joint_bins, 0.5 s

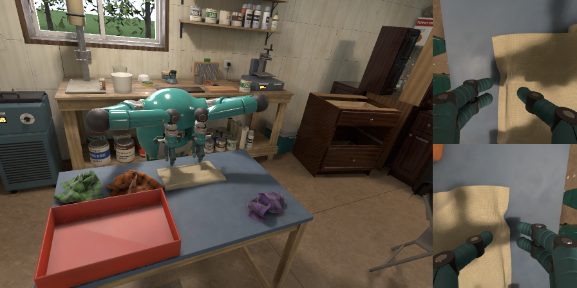R joints 126 61 -75 137 103 -86 -77, 338 -89 47, 1 -1 -100, -100 -1 -1, 31, tips 0 -25 145, 12 23 147, -12 24 147. L joints 139 57 -88 133 -74 76 103, 339 57 48, 0 0 -100, 100 0 0, 32, tips 0 25 146, 12 -24 147, -12 -24 147. Torso joints 321. Base. Camera 1330 -352 689, -79 40 -46, 40 91 11

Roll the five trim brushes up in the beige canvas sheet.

133 133 135 119 140 121 116 97 128 124 128 128 133 128 128 132 128 134 136 132 120 141 136 113 98 128 132 128 128 123 128 128 123 128 131 128 128 128
